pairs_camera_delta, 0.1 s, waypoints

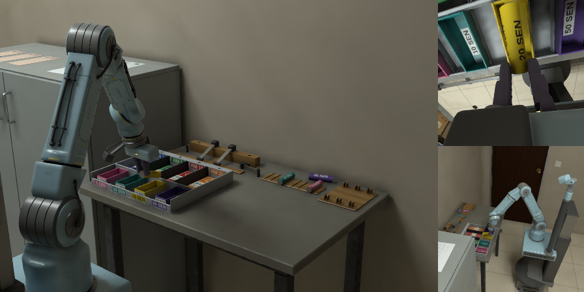R -233 70 1750, 14 88 46, 76 20 -61, 20. Base. Camera 724, -1 -95 -32

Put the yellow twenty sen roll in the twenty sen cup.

position x=+0 y=+24 z=+8 rotation rx=+0.6 ry=+0.1 rz=-0.5 grip=-20 | base forward=+0 left=-1 turn_left=+0.0
